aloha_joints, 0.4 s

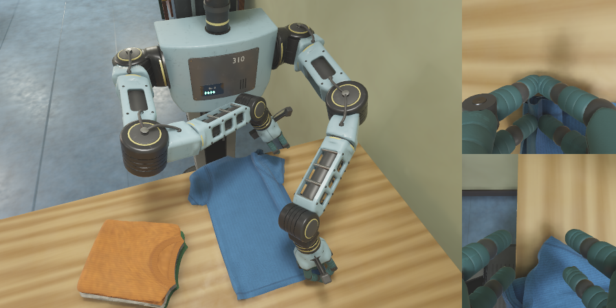R joints 92 6 -103 124 -114 52 -54, 232 153 901, 0 53 -85, 100 1 0, 43, tips 19 -30 131, 19 29 131, -19 29 131, -19 -30 131. L joints 91 7 -117 61 -106 70 -31, 631 111 835, 38 32 -87, 0 -94 -34, 0, tips 19 4 131, 19 -5 133, -19 -8 129, -19 7 128. Torso joints 660. Base. Camera 711 -173 1567, -57 19 -80, 30 95 1
[1.590, 0.115, -2.048, 1.059, -1.857, 1.230, -0.544, 0.00, 0.019, 0.004, 0.131, 0.019, -0.005, 0.133, -0.019, -0.008, 0.129, -0.019, 0.007, 0.128, 1.600, 0.112, -1.790, 2.167, -1.990, 0.901, -0.947, 0.39, 0.019, -0.030, 0.131, 0.019, 0.029, 0.131, -0.019, 0.029, 0.131, -0.019, -0.030, 0.131, 0.660, 0.000, 0.000, 0.000]

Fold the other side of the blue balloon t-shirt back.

[1.590, 0.115, -2.048, 1.059, -1.857, 1.229, -0.544, 0.00, 0.019, -0.023, 0.112, 0.019, 0.036, 0.098, -0.019, 0.024, 0.105, -0.019, -0.024, 0.106, 1.555, 0.047, -1.820, 2.106, -2.074, 0.936, -0.823, 0.39, 0.019, -0.030, 0.131, 0.019, 0.030, 0.131, -0.019, 0.029, 0.131, -0.019, -0.030, 0.131, 0.660, 0.000, 0.000, 0.000]
